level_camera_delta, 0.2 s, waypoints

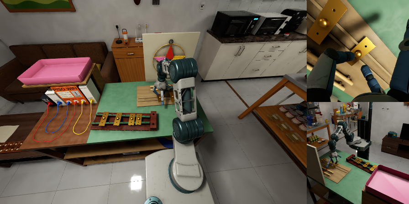R 61 649 639, -1 100 5, -100 0 -10, 28, tips 0 -23 158, 124 0 138, 0 24 157, -124 0 138. Base. Camera 726, 0 77 64, 100 0 0

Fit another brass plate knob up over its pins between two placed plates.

R501509501501500500501t500499499i499500500m500499500r500500500
